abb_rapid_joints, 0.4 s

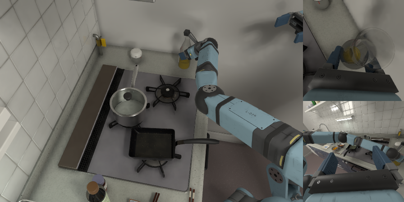R joints 30 22 -17 128 -97 63 -17, 482 -92 411, 21 97 -7, 98 -22 -4, 94. L joints 71 3 -90 48 32 -56 -107, 851 37 91, 70 10 -70, 14 -99 0, 63. Torso joints 379. Camera 124 743 975, 51 -34 -79, -56 -83 0
T_ROB_R: MoveAbsJ [30.4,21.6,-17.0,127.9,-96.6,62.6,-17.5], vmax, fine, tool0;
T_ROB_R: g_MoveTo 94.0;
T_ROB_L: MoveAbsJ [71.4,3.2,-89.7,48.4,32.3,-56.3,-107.0], vmax, fine, tool0;
T_ROB_L: g_MoveTo 63.0;
Set_torso [379.0];

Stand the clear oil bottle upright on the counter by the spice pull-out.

T_ROB_L: g_MoveTo 94.0;
